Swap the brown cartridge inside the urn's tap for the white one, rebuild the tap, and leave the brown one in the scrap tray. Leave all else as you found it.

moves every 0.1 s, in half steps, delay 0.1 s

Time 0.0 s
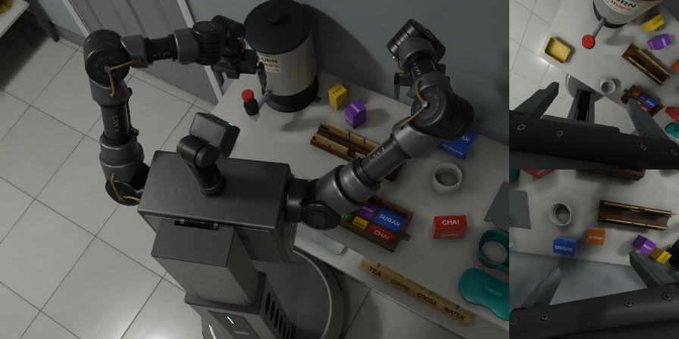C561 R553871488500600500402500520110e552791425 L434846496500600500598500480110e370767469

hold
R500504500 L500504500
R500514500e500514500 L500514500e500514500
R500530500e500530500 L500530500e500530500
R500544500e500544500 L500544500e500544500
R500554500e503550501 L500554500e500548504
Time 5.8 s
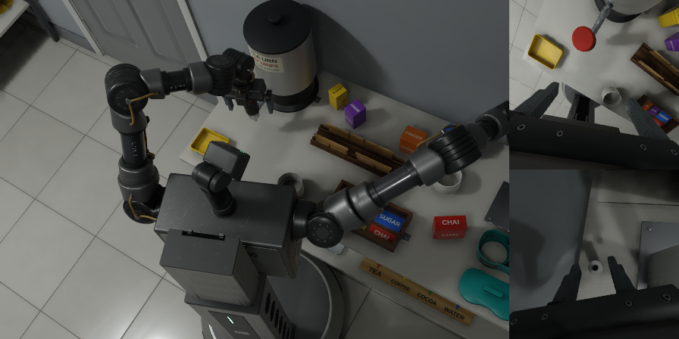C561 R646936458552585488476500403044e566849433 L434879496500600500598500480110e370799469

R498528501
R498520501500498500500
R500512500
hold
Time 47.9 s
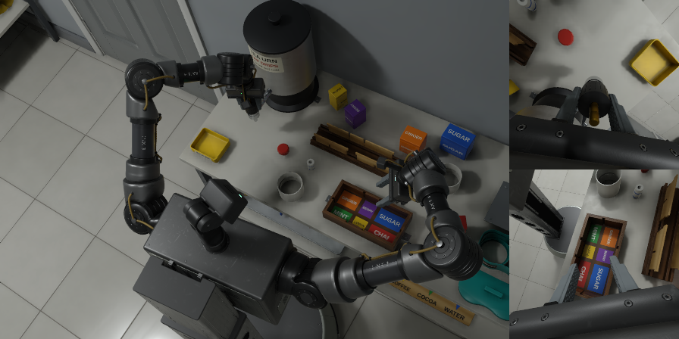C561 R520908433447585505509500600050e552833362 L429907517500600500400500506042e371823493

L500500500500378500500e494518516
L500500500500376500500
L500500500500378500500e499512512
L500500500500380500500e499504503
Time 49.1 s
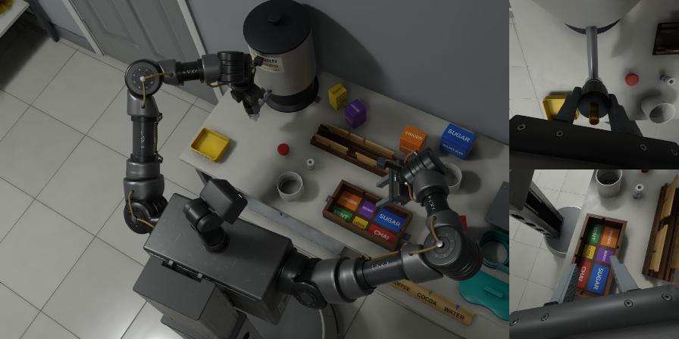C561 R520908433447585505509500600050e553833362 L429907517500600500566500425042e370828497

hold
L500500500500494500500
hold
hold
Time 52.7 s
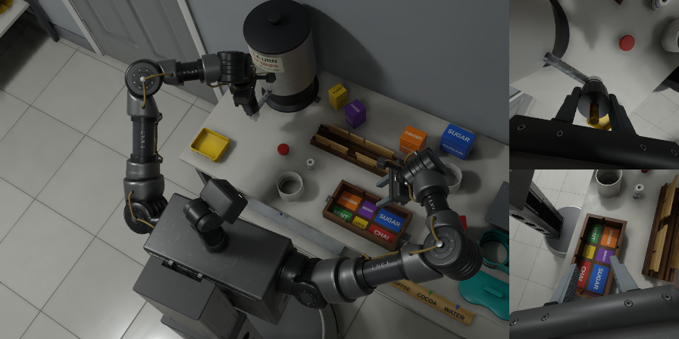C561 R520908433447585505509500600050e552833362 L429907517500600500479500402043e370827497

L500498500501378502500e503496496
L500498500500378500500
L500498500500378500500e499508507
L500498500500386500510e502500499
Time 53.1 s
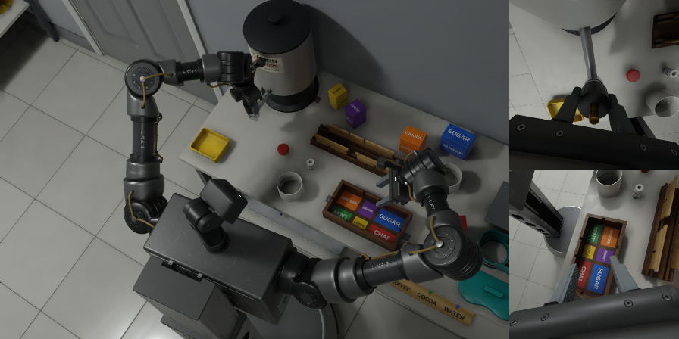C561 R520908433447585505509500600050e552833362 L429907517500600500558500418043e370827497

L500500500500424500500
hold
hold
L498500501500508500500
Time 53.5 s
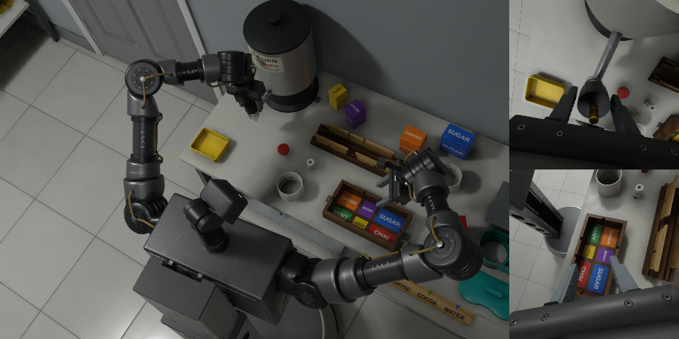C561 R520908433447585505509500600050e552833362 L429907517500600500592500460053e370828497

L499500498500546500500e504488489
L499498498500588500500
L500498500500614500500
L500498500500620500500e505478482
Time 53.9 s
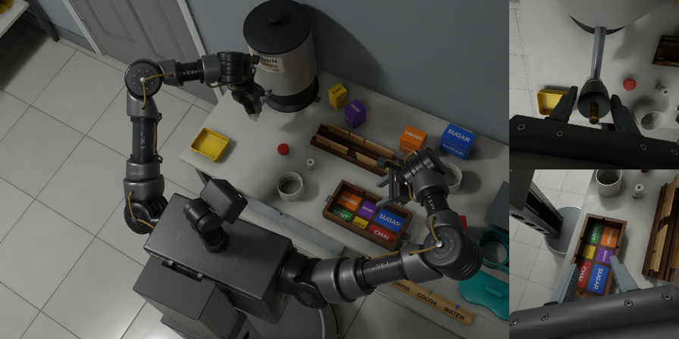C561 R520908433447585505509500600050e552833362 L429907517500600500577500436053e370826496

L500500500500622500500
L500500500500622500500e504488489
L500500500500622500500
L500500500500622500500e500502500
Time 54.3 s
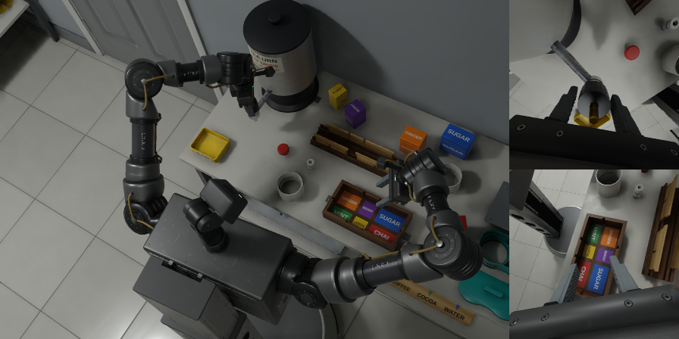C561 R520908433447585505509500600050e553833362 L429907517500600500505500400053e371823493

L500500500502622499500
L500500500500622500500e497504504
L500500500500622500500
L500500500500622500500e499502503
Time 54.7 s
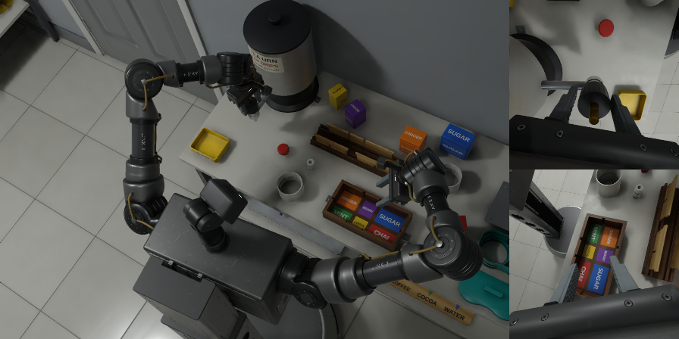C561 R520908433447585505509500600050e552833362 L429907517500600500422500437053e371822492

L500500500500620500500
L498500501500614500500e498504505
L498498501500576500500
hold
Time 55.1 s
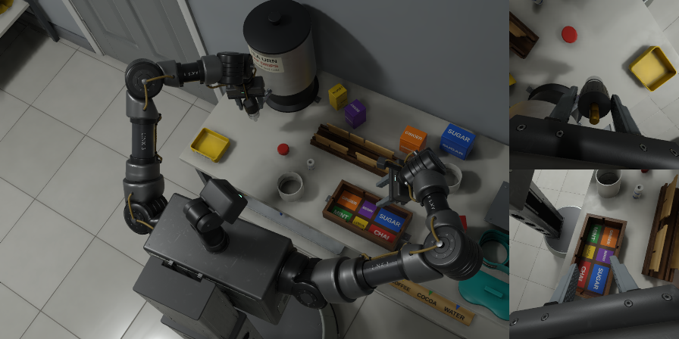C561 R520908433447585505509500600050e552833362 L429907517500600500401500510053e371822492

L500500500
L501500497500500500480
hold
L500500500
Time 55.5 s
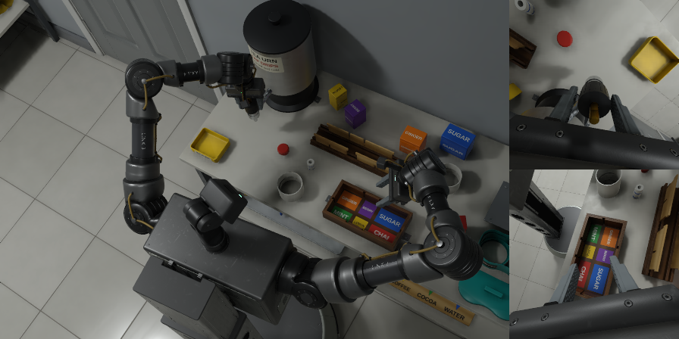C561 R520908433447585505509500600050e553833362 L429907517500600500401500517048e371823493

hold
hold
hold
L500498500500484500500
L500494500500464500500
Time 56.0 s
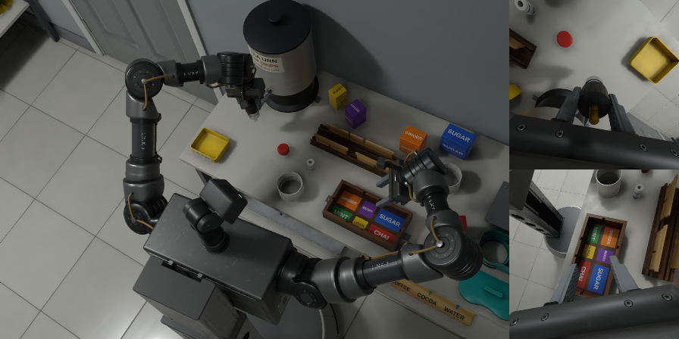C561 R520908433447585505509500600050e553833362 L429907517500600500401500517043e371823493

L500494500500432500500
L500494500502404499500
L500494500502388499500
L500494500500384500500e498512510
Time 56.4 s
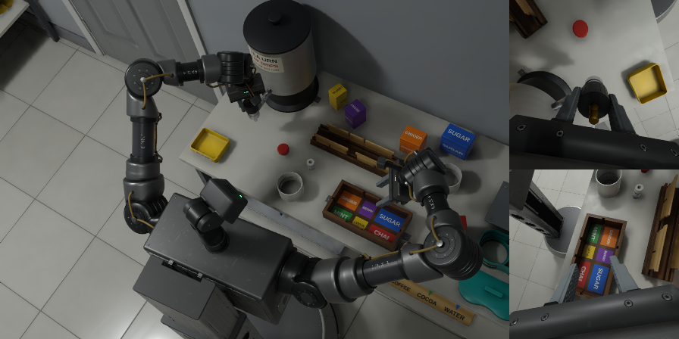C561 R520908433447585505509500600050e553833362 L429907517500600500403500476043e370825495

L500494500500384500500e502500499
L500494500500384500500
L500494500500386500500e500496496
L500494500500384500500
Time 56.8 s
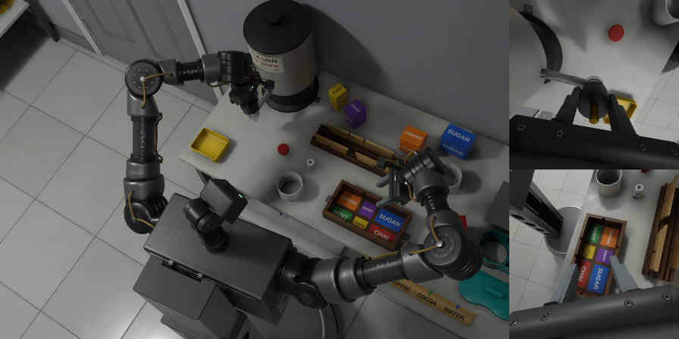C561 R520908433447585505509500600050e552833362 L429907517500600500457500409043e370827497

L500494500501384502500e502494495
L500494500500384500500e500494496
L500494500500384500500e503490492
L500494500501386502500e502494495
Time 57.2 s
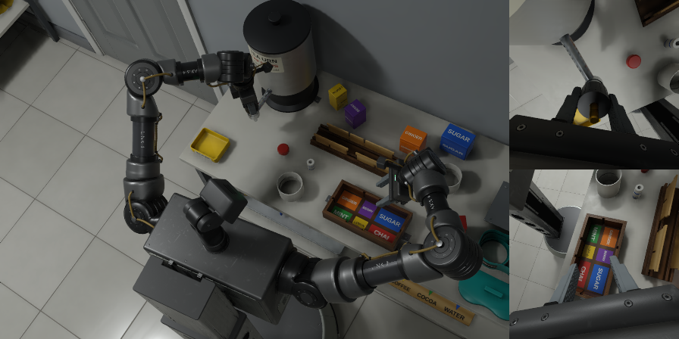C561 R520908433447585505509500600050e552833362 L429907517500600500525500403043e370827496

L500494500500386500500
L499494498500392500500
L499500498500428500500e500508504
hold
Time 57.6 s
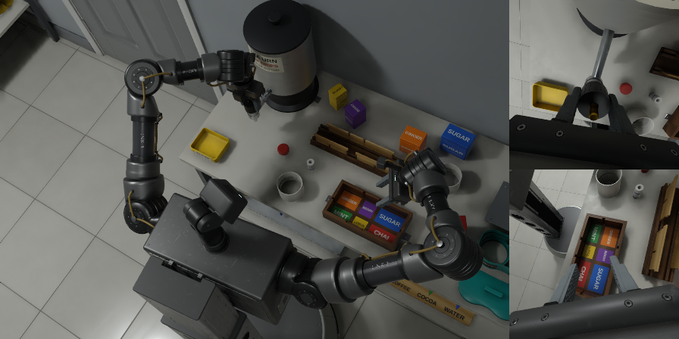C561 R520908433447585505509500600050e553833362 L429906517500600500586500448043e370828497

hold
hold
hold
L498482501
L500460500e504470476
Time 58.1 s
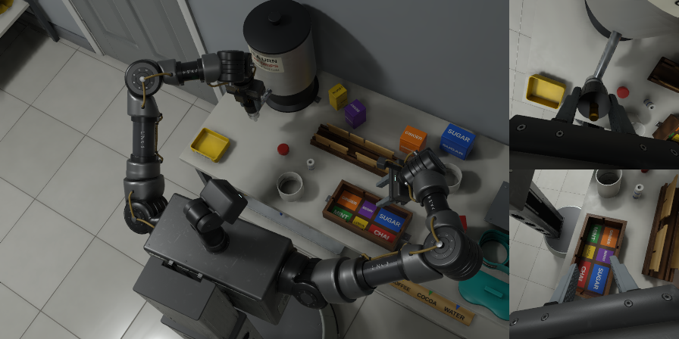C561 R520908433447585505509500600050e552833362 L429906517500600500592500460043e370828497

L500430500e510450456
L499412498e513446448
L498418490500504500500e511454453
L495440480500510500500
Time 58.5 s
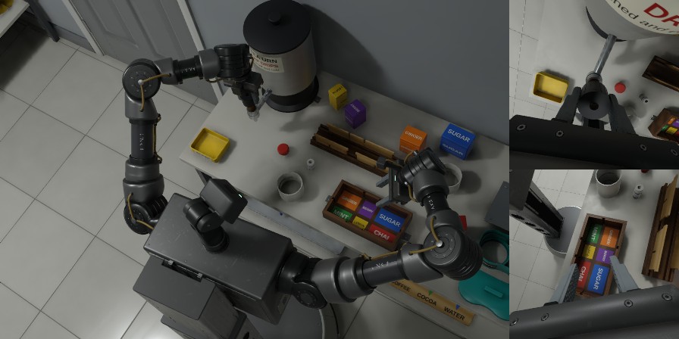C561 R520908433447585505509500600050e552833362 L429897517500600500592500460043e371820490

L490476460500518500500
L486510442500524500500
L485540434500532500500
L485558436498536501500
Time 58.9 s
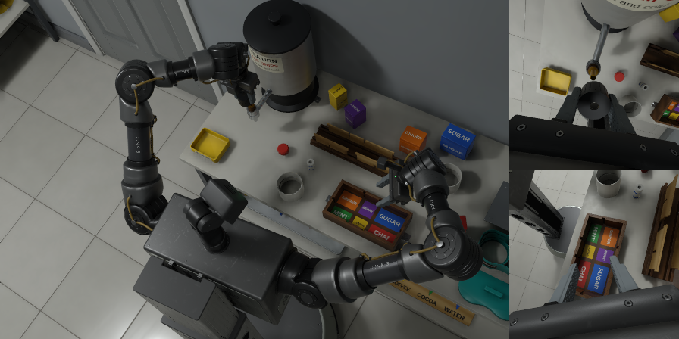C561 R520908433447585505509500600050e552833362 L428888510500600501587500450043e368815486

L488574442498538501500
L490588445498538501500
L490598451500536500500
L491604458500534500500
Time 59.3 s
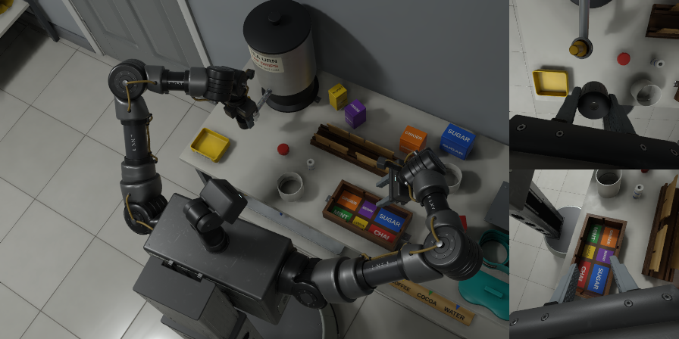C561 R520908433447585505509500600050e552833362 L425899499500600501574501432043e363820492

L491608467500528500500
L494610472497524499500
L495610480497522499500e529560539
L496606486500522500500e534562535
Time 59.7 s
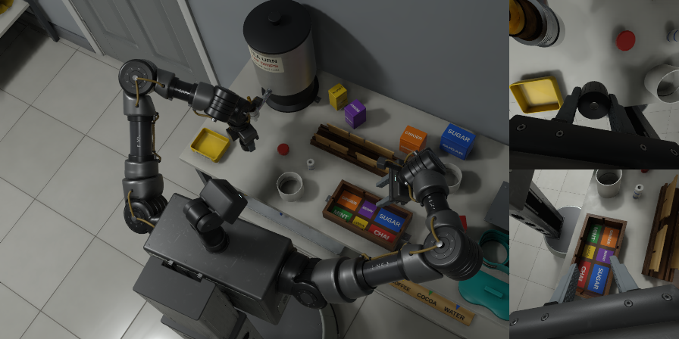C561 R520908433447585505509500600050e552833362 L423923491500600500556500417043e366831500

L497588493502520499500e530552526
L498568496500516500500
L500546500
L500532500
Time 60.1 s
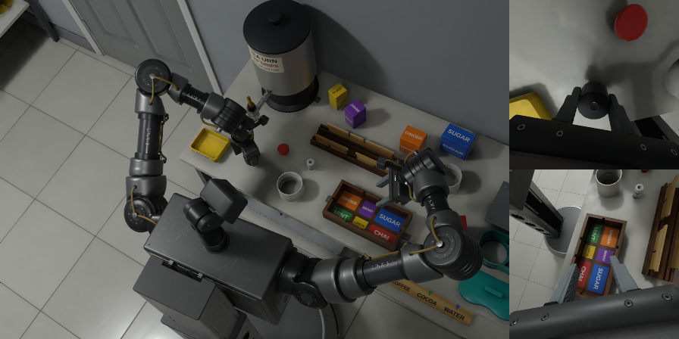C561 R520908433447585505509500600050e552833362 L423941489500600500544500410043e372842506

L500516500
hold
L500502500
hold
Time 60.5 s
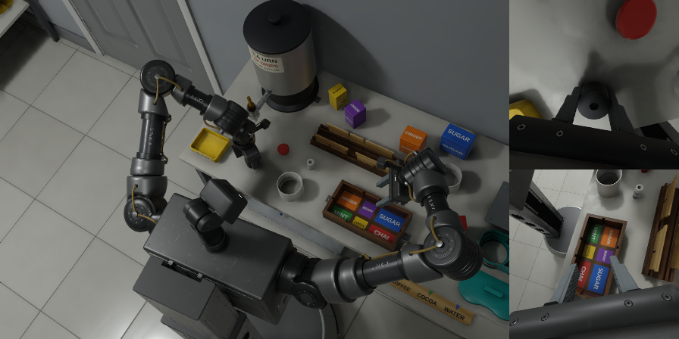C561 R520908433447585505509500600050e552833362 L423945489500600500543500410043e373845507

hold
L500502500500500500515
hold
hold
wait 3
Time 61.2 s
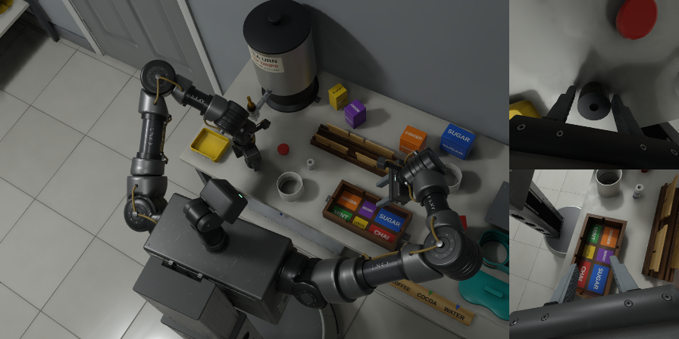C561 R520908433447585505509500600050e552833362 L423946489500600500543500410058e373845508

L500488500
L500468500
L497440504
L494416507e465442472
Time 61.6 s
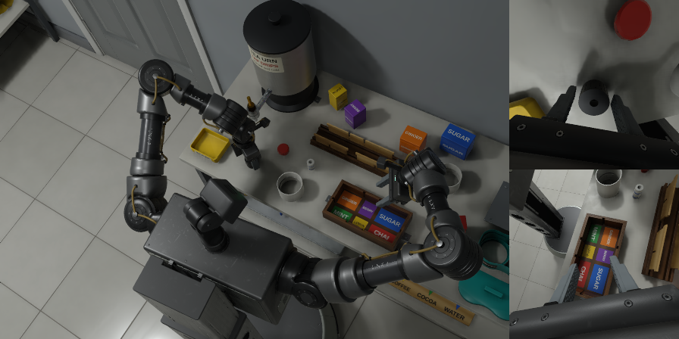C561 R520908433447585505509500600050e552833362 L423942489500600500543500410058e372844507

L491402518500500500474e455434466
L486398531
L485400543500500500500
L487402548
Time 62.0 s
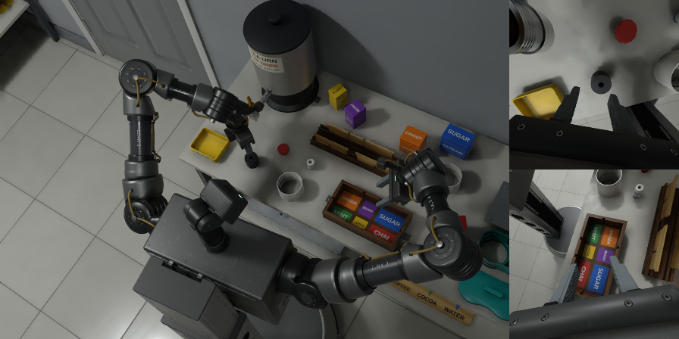C561 R520908433447585505509500600050e552833362 L421923493500600500543500410039e364832501

L494404554
L500406557e494454463
L510408559
L522412560
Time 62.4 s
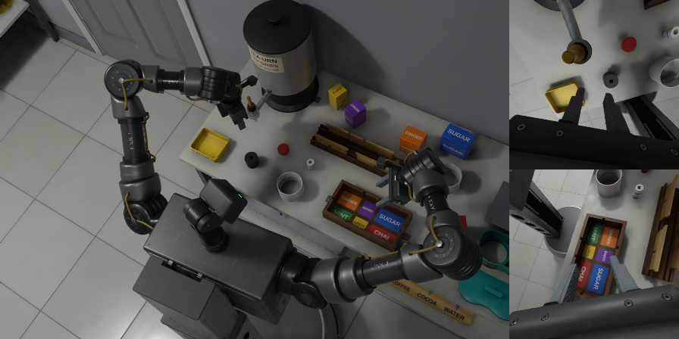C561 R520908433447585505509500600050e552833362 L420904504500600500543500410032e358823495

L534426557e553466462
L540446552e565474465
L537476540e557490480
L526512523
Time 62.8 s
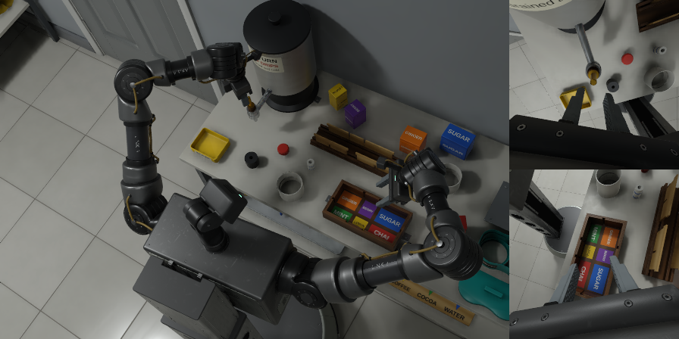C561 R520908433447585505509500600050e553833362 L426891514500600499543500410032e367816487

L512540512
L502552504
L498546501
L499536498
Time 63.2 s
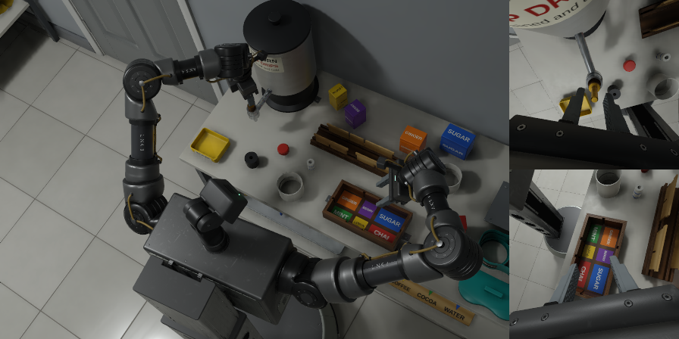C561 R520908433447585505509500600050e552833362 L429897517500600500543500410032e371820490

L502522499
L502510499
hold
hold
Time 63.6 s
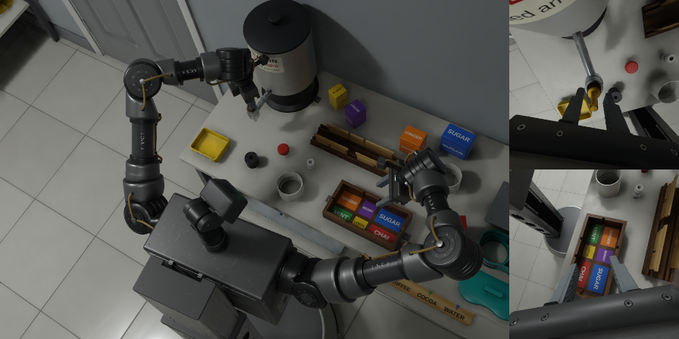C561 R520908433447585505509500600050e552833362 L429901517500600500543500410032e371822492

L498500501500500500468
hold
hold
hold
hold
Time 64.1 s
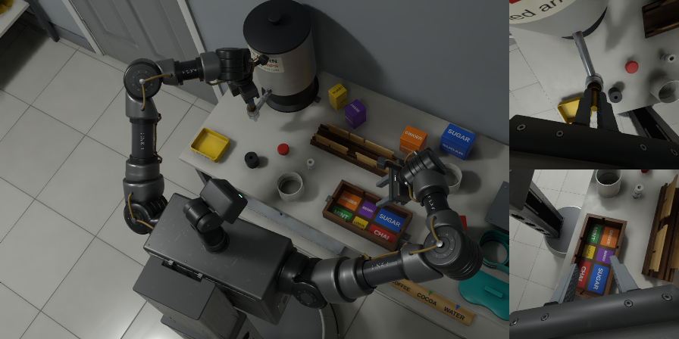C561 R520908433447585505509500600050e552833362 L429901517500600500543500410010e371822493

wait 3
L501480497
L505462496
L520460482
L540476463
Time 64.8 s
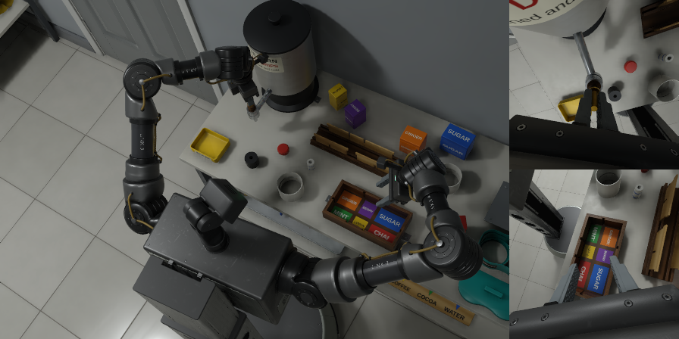C561 R520908433447585505509500600050e552833362 L429898517500600500543500410010e371821491

L562502444e545496483
L577522433e556504487
L581536429e563514493
L581544429e566524495
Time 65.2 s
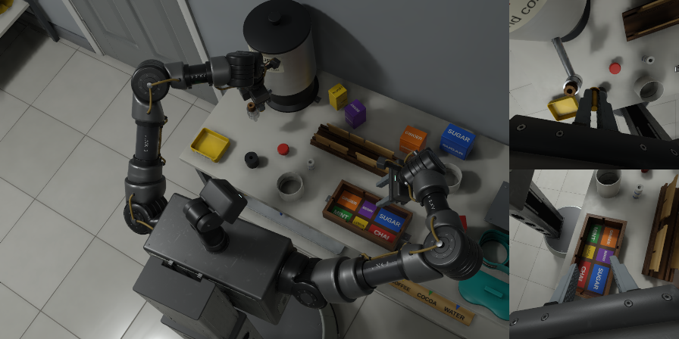C561 R520908433447585505509500600050e552833362 L440897507499600500543500410010e380820487

L578550430e569530496
L576556431e571534495
L573562435e573538495
L570570438e572542493
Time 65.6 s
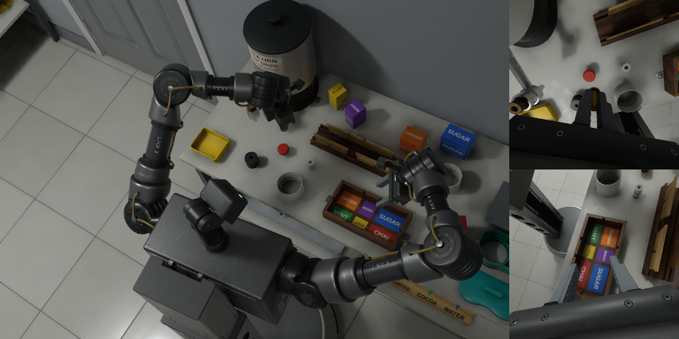C561 R520908433447585505509500600050e552833362 L456907493499600500543500410010e394825486

L562578444
L553582453
L532574469
L516560486
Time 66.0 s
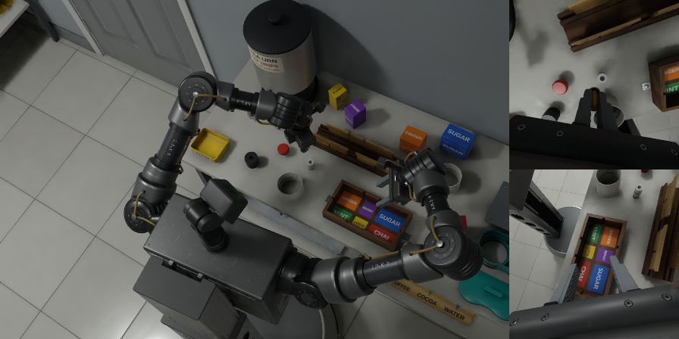C561 R520908433447585505509500600050e553833362 L467920483499600500543500410010e408834485

L505534496
hold
hold
hold
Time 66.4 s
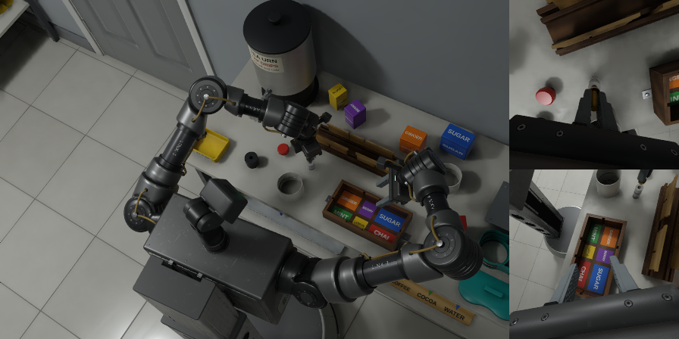C561 R520908433447585505509500600050e553833362 L471930480500600500543500410010e411840486

hold
hold
L496498502
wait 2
L500500500
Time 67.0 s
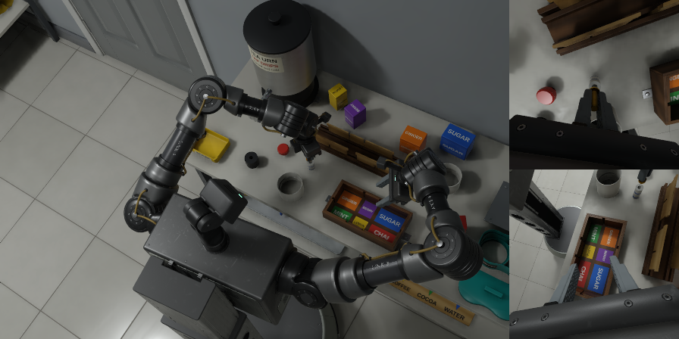C561 R520908433447585505509500600050e553833362 L471930480500600500543500410010e411840487

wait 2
L500510500
L502518499
L501522497
L501518497
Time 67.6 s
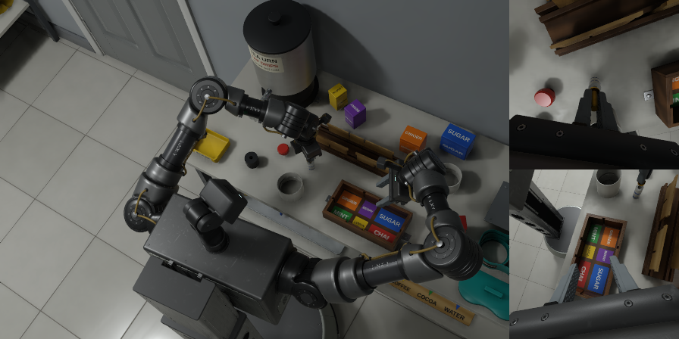C561 R520908433447585505509500600050e553833362 L471932480500600500543500410010e412841487

L500516500
L500514500
hold
hold
